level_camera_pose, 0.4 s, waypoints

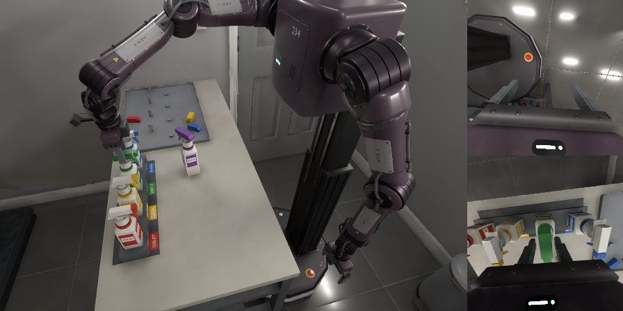R -365 575 611, 0 100 1, -23 -1 97, 38. L 403 1057 445, 1 100 1, 28 0 -96, 110. Base. Camera 1625, 0 69 72, 100 0 0
R409644403500600501477499597038 L601764361501600501528500404110 B500500500

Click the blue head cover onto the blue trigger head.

R410634406500600500479500598042
